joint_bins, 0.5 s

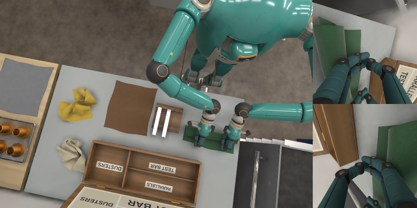R joints 94 42 -98 103 30 -68 -74, 590 -72 887, 76 0 -65, -65 1 -76, 0, tips 0 2 142, 12 0 144, -12 1 144. L joints 93 41 -96 105 -152 71 105, 579 65 886, 76 0 -65, 65 -1 76, 0, tips 0 0 142, 12 3 143, -12 3 145. Torso joints 470. Base. Camera 577 -295 1804, -16 -3 -99, -20 98 0

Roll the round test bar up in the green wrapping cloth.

127 130 128 141 125 118 134 0 128 128 128 128 128 128 128 127 128 126 130 128 140 125 137 133 0 128 128 128 128 128 128 128 128 128 128 128 128 128
